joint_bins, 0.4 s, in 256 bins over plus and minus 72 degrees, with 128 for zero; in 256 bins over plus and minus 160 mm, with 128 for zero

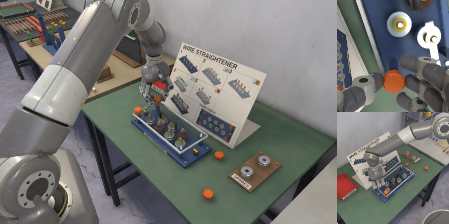R joints -28 52 22 77 -39 65 -135, 556 440 95, 1 0 -100, -99 15 -1, 27, tips 0 -24 175, 30 17 176, 0 26 178, -30 17 176. Torso joints 768. Base. Camera 161 -420 725, 37 71 -60, 88 -48 -4

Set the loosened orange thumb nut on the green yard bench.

133 130 137 127 118 132 79 20 128 128 128 128 127 128 128 127 127 128 128 128 128 128 128 128
